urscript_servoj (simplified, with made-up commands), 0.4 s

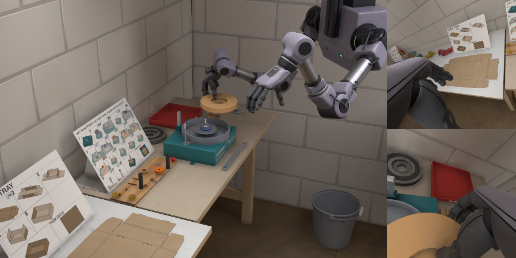R joints 22 8 94 -17 -106 65, 509 -386 237, -5 20 -98, 28 -94 -20, 45, tips 15 14 125, 23 74 125, 5 73 125, -12 43 56, -28 40 51. L joints 54 27 96 28 -112 3, 592 425 527, 0 0 -100, -100 0 0, 96, tips 15 12 123, 26 -105 124, 5 -106 125, -16 -106 122, -40 -102 103. Torso joints 663. Base. Camera 1286 1890 1202, -26 -86 -43, -96 29 -1
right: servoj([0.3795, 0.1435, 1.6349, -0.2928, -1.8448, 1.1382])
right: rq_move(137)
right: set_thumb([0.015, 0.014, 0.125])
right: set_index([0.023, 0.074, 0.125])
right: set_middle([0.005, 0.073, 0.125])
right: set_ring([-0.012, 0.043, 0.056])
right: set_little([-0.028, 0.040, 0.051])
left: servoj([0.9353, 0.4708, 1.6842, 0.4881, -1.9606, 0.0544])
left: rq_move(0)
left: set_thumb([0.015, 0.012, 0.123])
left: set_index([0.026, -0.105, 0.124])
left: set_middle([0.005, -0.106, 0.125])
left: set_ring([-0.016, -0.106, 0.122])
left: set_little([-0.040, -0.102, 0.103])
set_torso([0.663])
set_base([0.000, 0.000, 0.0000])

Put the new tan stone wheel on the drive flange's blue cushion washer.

right: servoj([0.5494, 0.0719, 1.3292, -0.3512, -1.8056, 1.3466])
right: rq_move(176)
right: set_thumb([0.019, 0.054, 0.113])
right: set_index([0.021, 0.053, 0.120])
right: set_middle([0.005, 0.054, 0.118])
right: set_little([-0.027, 0.039, 0.051])
left: servoj([0.9352, 0.4704, 1.6833, 0.4892, -1.9596, 0.0554])
set_base([0.000, 0.000, -0.0004])
